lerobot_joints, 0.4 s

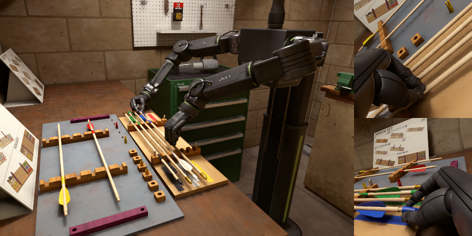R joints 77 56 -122 74 51 38 91, 583 -254 38, 15 87 -46, 97 -3 26, 2, tips 11 29 105, 13 49 106, 5 37 56, -8 35 50, -18 34 46. L joints 94 35 -117 97 48 -53 84, 586 135 47, 1 0 -100, -100 0 -1, 0, tips 13 -34 104, 21 -40 105, 5 -37 102, -8 -34 51, -18 -33 46. Torso joints 781. Base. Camera 917 848 445, -41 -84 -36, -90 43 1
{"right_j1.pos": 76.6, "right_j2.pos": 55.7, "right_j3.pos": -121.7, "right_j4.pos": 73.8, "right_j5.pos": 51.4, "right_j6.pos": 37.8, "right_j7.pos": 91.4, "right_grip.pos": 2, "right_thumb_x.pos": 11.1, "right_thumb_y.pos": 28.7, "right_thumb_z.pos": 105.2, "right_index_x.pos": 13.3, "right_index_y.pos": 48.8, "right_index_z.pos": 106.2, "right_middle_x.pos": 5.3, "right_middle_y.pos": 36.9, "right_middle_z.pos": 56.4, "right_ring_x.pos": -8.1, "right_ring_y.pos": 35.0, "right_ring_z.pos": 50.5, "right_little_x.pos": -18.5, "right_little_y.pos": 33.9, "right_little_z.pos": 45.5, "left_j1.pos": 93.6, "left_j2.pos": 35.1, "left_j3.pos": -116.9, "left_j4.pos": 97.0, "left_j5.pos": 48.2, "left_j6.pos": -53.3, "left_j7.pos": 83.7, "left_grip.pos": 0, "left_thumb_x.pos": 12.7, "left_thumb_y.pos": -34.4, "left_thumb_z.pos": 104.4, "left_index_x.pos": 20.7, "left_index_y.pos": -40.1, "left_index_z.pos": 104.9, "left_middle_x.pos": 4.6, "left_middle_y.pos": -36.6, "left_middle_z.pos": 101.8, "left_ring_x.pos": -8.0, "left_ring_y.pos": -34.5, "left_ring_z.pos": 51.2, "left_little_x.pos": -17.8, "left_little_y.pos": -33.5, "left_little_z.pos": 46.4, "t1.pos": 780.6, "forward.pos": 0.0, "left.pos": 0.0, "turn_left.pos": 0.0}

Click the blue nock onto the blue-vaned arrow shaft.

{"right_j1.pos": 76.6, "right_j2.pos": 55.2, "right_j3.pos": -121.7, "right_j4.pos": 73.4, "right_j5.pos": 51.4, "right_j6.pos": 37.8, "right_j7.pos": 91.7, "right_grip.pos": 10, "right_thumb_x.pos": 11.7, "right_thumb_y.pos": 25.2, "right_thumb_z.pos": 105.1, "right_index_x.pos": 12.9, "right_index_y.pos": 52.8, "right_index_z.pos": 106.2, "right_middle_x.pos": 5.6, "right_middle_y.pos": 36.5, "right_middle_z.pos": 58.7, "right_ring_x.pos": -8.1, "right_ring_y.pos": 35.0, "right_ring_z.pos": 52.2, "right_little_x.pos": -18.0, "right_little_y.pos": 33.4, "right_little_z.pos": 47.0, "left_j1.pos": 92.1, "left_j2.pos": 34.4, "left_j3.pos": -117.4, "left_j4.pos": 95.7, "left_j5.pos": 47.4, "left_j6.pos": -52.3, "left_j7.pos": 84.1, "left_grip.pos": 0, "left_thumb_x.pos": 13.1, "left_thumb_y.pos": -42.5, "left_thumb_z.pos": 102.0, "left_index_x.pos": 18.5, "left_index_y.pos": -34.5, "left_index_z.pos": 103.0, "left_middle_x.pos": 5.4, "left_middle_y.pos": -38.1, "left_middle_z.pos": 103.3, "left_ring_x.pos": -8.0, "left_ring_y.pos": -34.5, "left_ring_z.pos": 51.2, "left_little_x.pos": -17.6, "left_little_y.pos": -33.4, "left_little_z.pos": 46.5, "t1.pos": 779.4, "forward.pos": 0.1, "left.pos": 0.0, "turn_left.pos": 0.0}
